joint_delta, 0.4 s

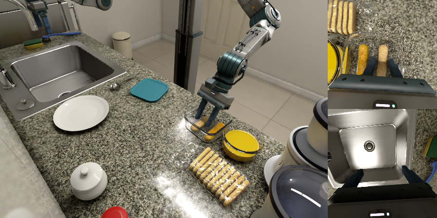R joints 48 0 68 0 -116 0, 725 -239 174, 0 0 -100, 0 -100 0, 110. L joints 2 51 81 57 -61 -14, 549 614 25, 44 -4 -90, -9 -100 0, 39. Torso joints 916. Camera 1007 868 526, -53 -52 -67, -71 71 1

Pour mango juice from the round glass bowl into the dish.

R500500501500500500500 L490538538523485533500
